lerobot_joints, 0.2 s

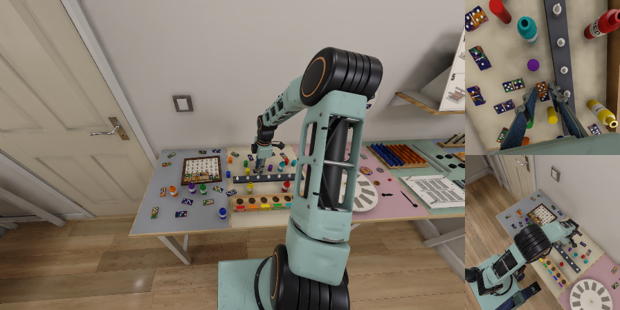R joints 17 38 16 104 -15 41 -87, 519 -35 874, -1 0 -100, -100 -9 1, 32. Torso joints 361. Base. Head -3 45. Camera 1 131 1500, 71 -4 -71, -5 -100 0
{"j1.pos": 16.8, "j2.pos": 38.2, "j3.pos": 16.4, "j4.pos": 103.6, "j5.pos": -15.4, "j6.pos": 41.1, "j7.pos": -87.2, "grip.pos": 23, "t1.pos": 360.9, "forward.pos": 0.0, "left.pos": 0.0, "turn_left.pos": 0.0, "pan.pos": -3.0, "tilt.pos": 45.0}

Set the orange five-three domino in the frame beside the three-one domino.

{"j1.pos": 16.8, "j2.pos": 38.2, "j3.pos": 16.4, "j4.pos": 103.5, "j5.pos": -15.4, "j6.pos": 41.1, "j7.pos": -87.2, "grip.pos": 16, "t1.pos": 360.9, "forward.pos": -0.1, "left.pos": -0.2, "turn_left.pos": 0.0, "pan.pos": -3.0, "tilt.pos": 45.0}
